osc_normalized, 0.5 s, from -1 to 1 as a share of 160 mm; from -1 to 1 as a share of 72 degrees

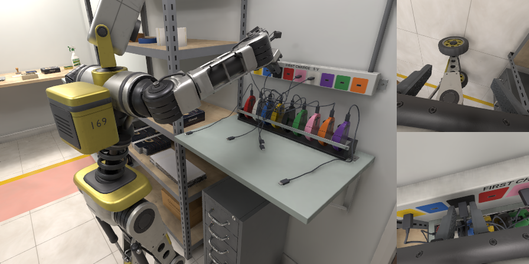R 706 -232 1192, 69 -15 -71, -21 -98 0, 26. L 145 336 523, -23 -31 -92, 96 -24 -16, 110. Base. Camera -333 -665 1408, 68 59 -43, 64 -77 -3

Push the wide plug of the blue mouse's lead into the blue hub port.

[-0.534, 0.124, 0.107, 0.256, 0.100, -0.262, 0.53, 0.000, 0.000, 0.000, 0.000, 0.000, 0.000, -1.00, 0.000, 0.000, 0.000]
